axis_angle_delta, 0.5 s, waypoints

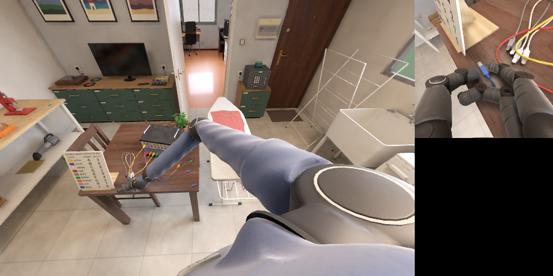R 882 163 765, 62 44 -66, 39 -89 -23, 0, tips 0 -20 169, 15 16 178, -15 -25 119. Base. Camera 128 -48 1737, 61 -39 -69, -54 -84 0

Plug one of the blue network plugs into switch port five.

position: 0.2 0.3 0.0; index: 0.0 0.0 0.0; middle: 0.0 0.0 0.0
base: 0.0 0.0 0.0
